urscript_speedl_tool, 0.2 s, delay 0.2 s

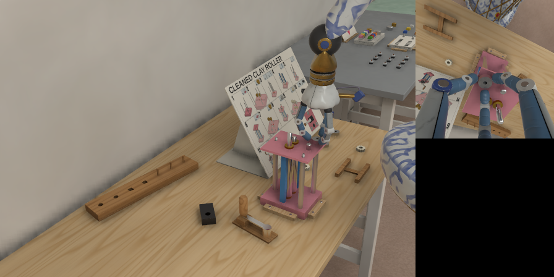R 254 583 1045, -1 100 0, -68 0 -74, 29, tips 0 -22 146, 20 12 146, -20 11 147. Base. Camera 785, -2 48 87, 100 5 0

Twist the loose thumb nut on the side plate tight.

speedl(in_tool([-0.001, 0.000, 0.008, 0.00, 0.01, -0.71]), a=5)
rq_move(217)
set_thumb([0.000, 0.016, 0.000])
set_index([-0.011, -0.006, 0.001])
set_middle([0.010, -0.007, -0.003])
set_base([0.000, 0.000, 0.00])
